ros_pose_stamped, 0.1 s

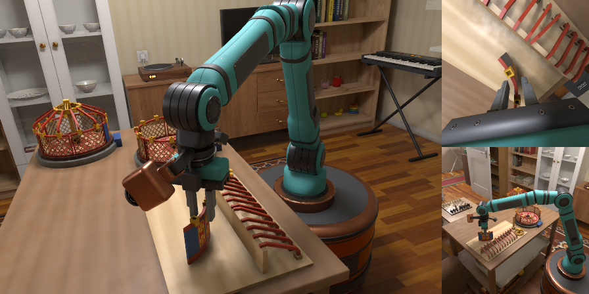R 848 -5 96, 0 0 -100, -16 99 0, 26. Base. Camera 1317 313 489, -80 -45 -40, -47 88 -6
pose: {position: {x: 0.8483, y: -0.0054, z: 0.0958}, orientation: {x: 0.080, y: -0.997, z: 0.001, w: 0.001}}
gripper: {position: 0.0262}
base: {forward: 0.0000, left: 0.0000, turn_left: 0.000}

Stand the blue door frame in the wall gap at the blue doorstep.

pose: {position: {x: 0.8489, y: -0.0058, z: 0.0880}, orientation: {x: 0.080, y: -0.997, z: 0.001, w: 0.001}}
base: {forward: 0.0001, left: -0.0001, turn_left: 0.000}
